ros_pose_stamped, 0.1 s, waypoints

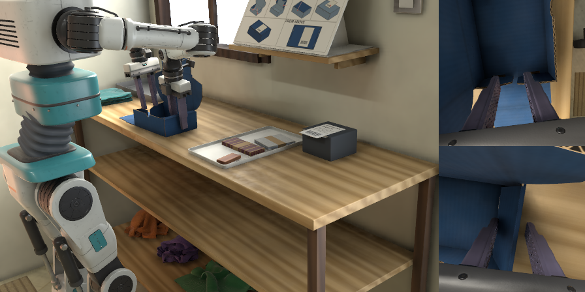R 463 -11 836, 12 10 -99, -4 -99 -11, 44. L 474 190 870, 5 -10 -99, -100 1 -5, 39. Base. Camera -541 -1432 1350, 60 73 -33, 75 -65 -6
right_pose: {position: {x: 0.4627, y: -0.0112, z: 0.8358}, orientation: {x: -0.997, y: 0.022, z: -0.060, w: 0.054}}
right_gripper: {position: 0.0443}
left_pose: {position: {x: 0.4738, y: 0.1897, z: 0.8700}, orientation: {x: 0.701, y: -0.711, z: 0.055, w: 0.017}}
left_gripper: {position: 0.0392}
base: {forward: 0.0000, left: 0.0000, turn_left: 0.000}

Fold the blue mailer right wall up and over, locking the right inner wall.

right_pose: {position: {x: 0.4639, y: -0.0131, z: 0.8302}, orientation: {x: -0.998, y: 0.019, z: -0.057, w: 0.006}}
right_gripper: {position: 0.0441}
left_pose: {position: {x: 0.4663, y: 0.1919, z: 0.8505}, orientation: {x: 0.701, y: -0.711, z: 0.043, w: 0.026}}
left_gripper: {position: 0.0417}
base: {forward: 0.0000, left: -0.0002, turn_left: -0.001}
